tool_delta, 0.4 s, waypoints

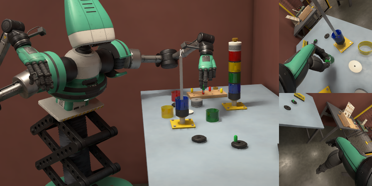R -363 298 1259, 0 100 0, 73 0 -68, 96, tips 15 -12 123, 21 106 124, 4 106 125, -13 107 122, -28 104 102. L 266 434 1630, 0 100 0, 14 0 99, 5, tips 15 -35 124, 24 -55 125, 6 -55 125, -10 -42 59, -21 -41 53. Base. Camera 580, -1 27 96, 100 6 0

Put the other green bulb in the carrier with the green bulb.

R499503502500500500500t500500500i500500500r500500500 L498498502500500500495t499494498i499502499m500504498r500500500l500500500 B548488500
